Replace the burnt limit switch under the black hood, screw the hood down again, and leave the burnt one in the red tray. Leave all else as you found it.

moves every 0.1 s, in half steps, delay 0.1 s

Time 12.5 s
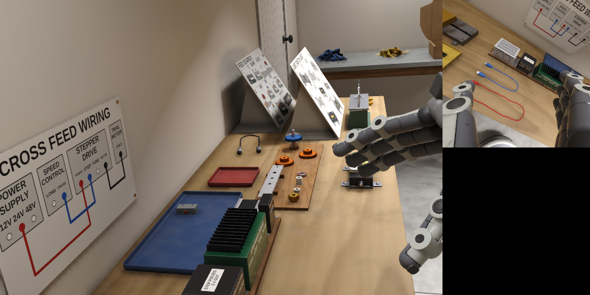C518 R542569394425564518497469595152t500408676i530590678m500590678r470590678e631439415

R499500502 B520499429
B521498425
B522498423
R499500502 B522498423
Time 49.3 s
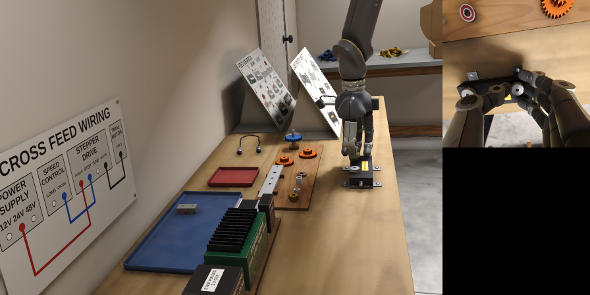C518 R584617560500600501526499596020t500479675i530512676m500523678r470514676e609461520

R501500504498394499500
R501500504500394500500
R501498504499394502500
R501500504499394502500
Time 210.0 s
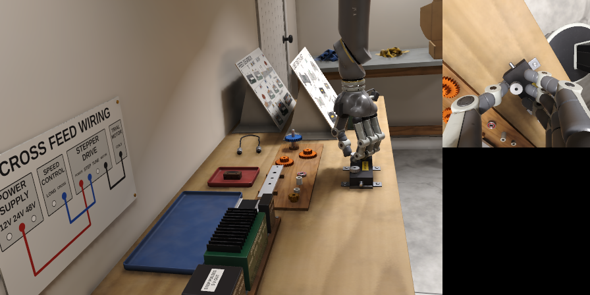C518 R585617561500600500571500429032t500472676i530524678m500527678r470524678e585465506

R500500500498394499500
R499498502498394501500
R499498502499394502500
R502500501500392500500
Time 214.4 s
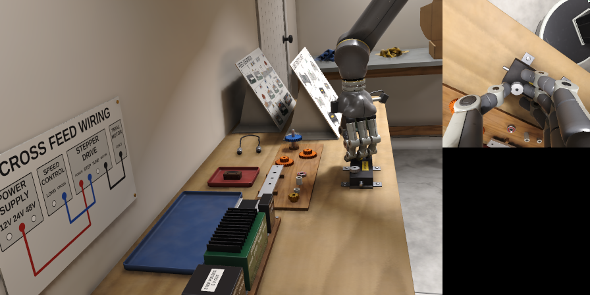C518 R585617561500600500502500400021t500479675i530516676m500523678r470516676e640470537

R499498498500602500500t500509497i500499500m500491498
R501498498500604500500t500510497i500499500r500499500
R499500498500606500500m500490498
R499500498500606500500i500499500m500489497r500499500
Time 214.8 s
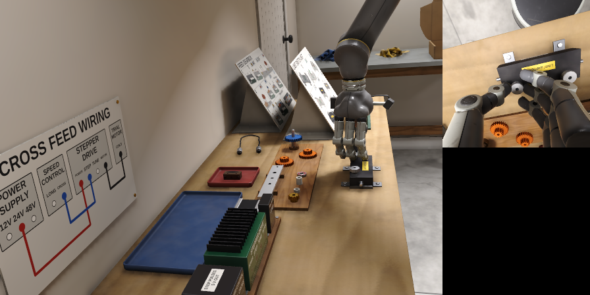C518 R585617561500600500430500429020t500479675i530515676m500523679r470515677e633466533

R499500498500608500500i500499500m500490497
R498500499500608500500
R498500499500608500500
R498500499500608500500
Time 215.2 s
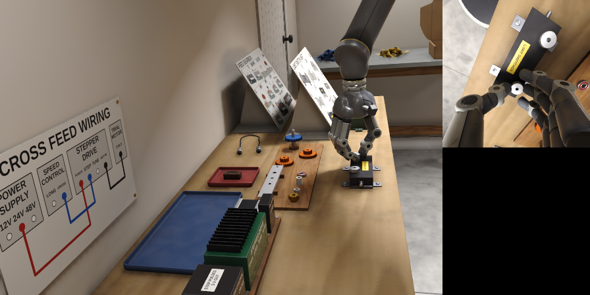C518 R585617561500600500400500503020t500479676i530514676m500522679r470514676e625463529

R498500501500606500500
R498500501500606500500
R498500501500608500500
R498500501500608500500
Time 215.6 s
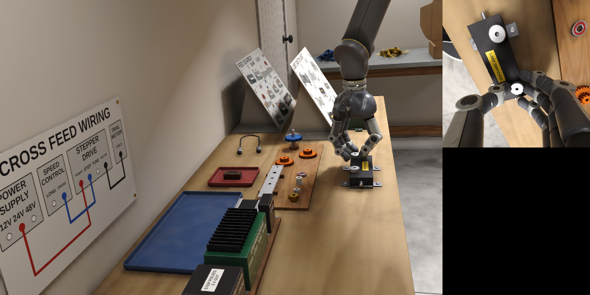C518 R585617561500600500435500576020t500479676i530514676m500522679r470514676e617462525

R497500503500606500500
R499500504501606498500e466498482
R499500504501608498500
R499500504500608500500
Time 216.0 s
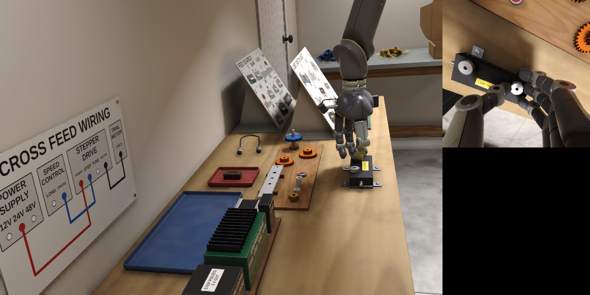C518 R585617561500600500512500599020t500479676i530514676m500522679r470514676e609461521

R499500502502608501500
R501500502500608500500
R501500502500608500500
R501500502501606498500
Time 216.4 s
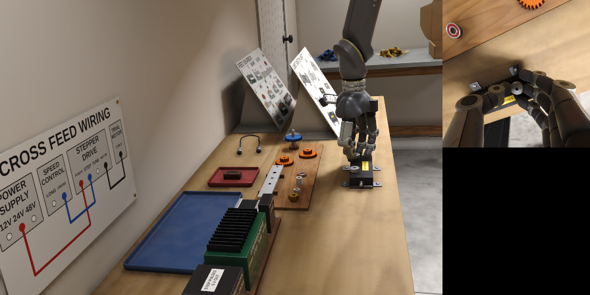C518 R584617561500600500581500558020t500479676i530514676m500522679r470514676e601462516

R501500502501606498500
R502500501500608500500
R504500501500608500500e467508478
R504500501500606500500i500499500m500489497r500499500
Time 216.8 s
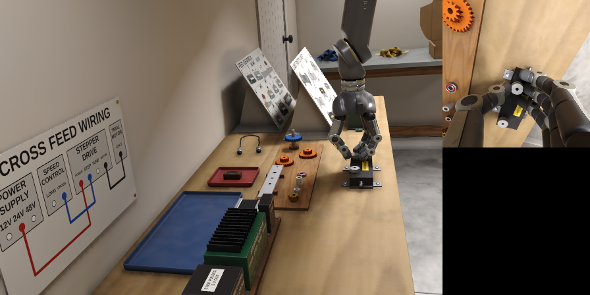C518 R584617561500600500598500479020t500479676i530514676m500522679r470514676e592464511

R502500499500606500500
R502500499501608498500
R502500499501608498500
R502500499500606500500e457522474
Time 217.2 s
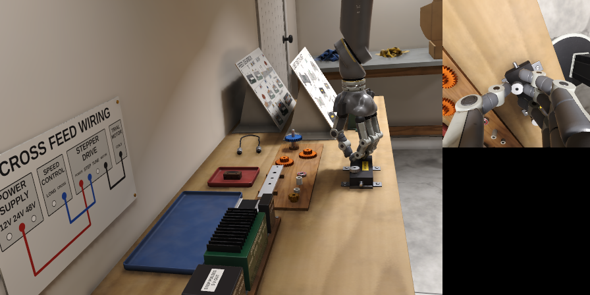C518 R584617561500600500550500414020t500479676i530513676m500522679r470513676e582468504

R501500498500606500500
R501500498500578500500
R501500498500534500500
hold
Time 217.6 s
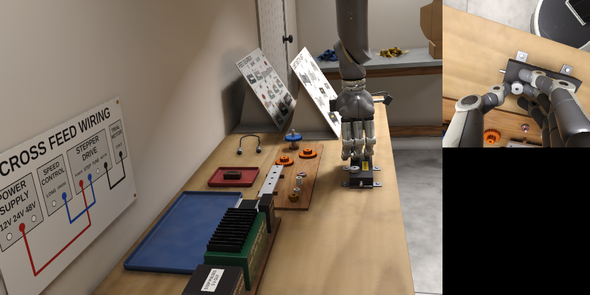C518 R585617561500600500487500401020t500479676i530513676m500522679r470513676e575471500

hold
R499500498500496500500t500507498m500491498
R499500498500492500500t500502499m500497499e495504496
R501500498500484500500t500499500i500501500m500501500r500501500e490506493
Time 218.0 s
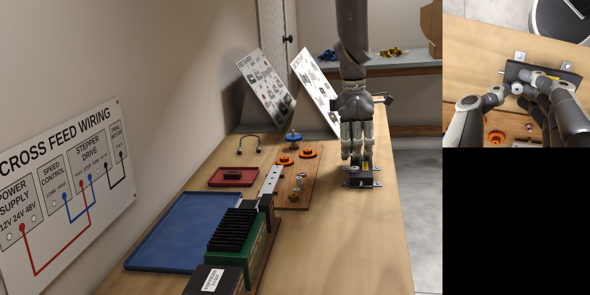C518 R585617561500600500488500401021t500479676i530513676m500522679r470513676e575472499

R501500498500474500500t500498500i500503500m500503500r500503500
R501500498500446500500t500497500i500504500m500504500r500504500
R500500500500420500500t500496499i500506500m500504499r500506500
R500500500500404500500t500494499i500509501m500505499r500509501
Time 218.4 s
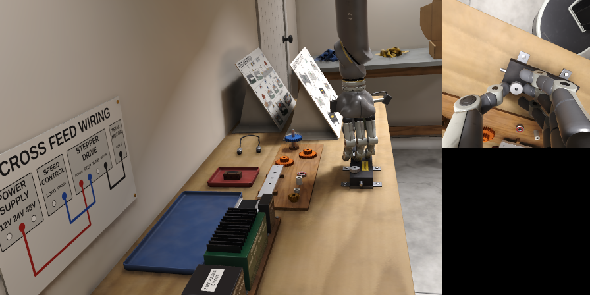C518 R585617561500600500519500402027t500475676i530516676m500526679r470516676e578470501

R500500500500396500500t500496499i500509501m500501499r500508501
R500498500500392500500t500498500r500506501
R500498500500392500500i500504501e548480530
R500500500500394500500m500499500r500502501
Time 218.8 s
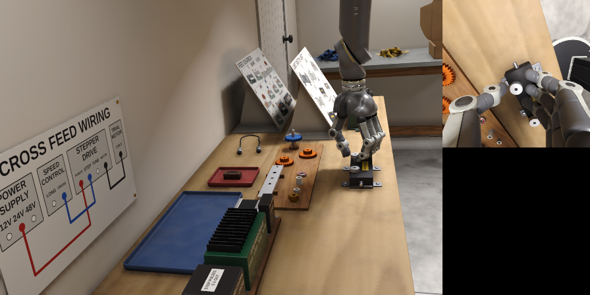C518 R585617561500600500584500446033t500471675i530525677m500528678r470525677e587465508

R499500502500394500500m500499500
R500500500500394500500
R500500500500394500500
R500498500499392502500
